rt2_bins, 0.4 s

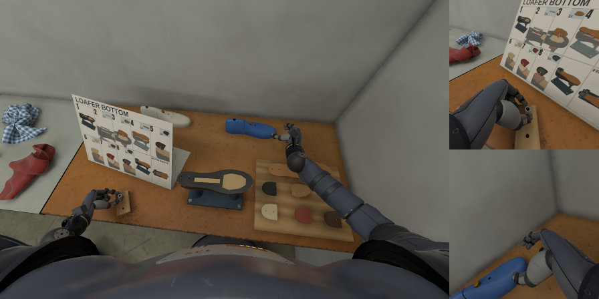R 606 -240 88, 71 47 -53, 55 -83 0, 60, tips 15 9 124, 24 85 126, 7 85 125, -10 40 66, -21 39 60. L 317 419 45, 41 -50 -77, -77 -64 0, 7, tips 15 -30 125, 15 -62 126, 7 -43 74, -10 -40 66, -21 -39 60. Base. Camera 118 1 745, 51 1 -86, 1 -100 0

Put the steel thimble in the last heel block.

0 128 128 128 128 128 128 94 128 128 128 128 128 128 128 128 128 128 128 128 128 128 128 129 127 123 128 128 128 255 128 126 127 129 131 128 128 128 128 128 128 128 128 128 128 128 128 128
